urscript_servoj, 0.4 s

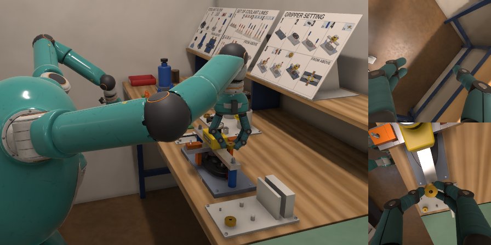R joints 114 68 -70 86 -77 102 -122, 544 -243 1045, 0 0 -100, 97 -22 0, 17, tips 0 -17 145, 12 17 147, -12 18 146. L joints 81 125 -90 131 -110 56 77, 325 532 857, 18 30 -94, 74 58 33, 94, tips 0 56 146, 12 -54 147, -12 -55 147. Torso joints 421. Base. Camera 178 -997 1417, 28 89 -35, 95 -30 -1
servoj([1.9930, 1.1944, -1.2140, 1.5030, -1.3473, 1.7838, -2.1243]) # right
rq_move(221) # right
set_thumb([0.000, -0.017, 0.145]) # right
set_index([0.012, 0.017, 0.147]) # right
set_middle([-0.012, 0.018, 0.146]) # right
servoj([1.4193, 2.1832, -1.5626, 2.2871, -1.9277, 0.9743, 1.3505]) # left
rq_move(65) # left
set_thumb([0.000, 0.056, 0.146]) # left
set_index([0.012, -0.054, 0.147]) # left
set_middle([-0.012, -0.055, 0.147]) # left
set_torso([0.421])
set_base([0.000, 0.000, 0.0000])

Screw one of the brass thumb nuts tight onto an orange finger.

servoj([2.0661, 0.8735, -1.2149, 1.1384, -1.4255, 1.8115, -2.5821]) # right
rq_move(250) # right
set_thumb([0.000, 0.006, 0.133]) # right
set_index([0.012, -0.004, 0.138]) # right
set_middle([-0.012, -0.002, 0.139]) # right
servoj([1.4189, 2.1835, -1.5632, 2.2869, -1.9278, 0.9726, 1.3500]) # left
set_thumb([0.000, 0.057, 0.146]) # left
set_base([0.000, 0.000, -0.0001])
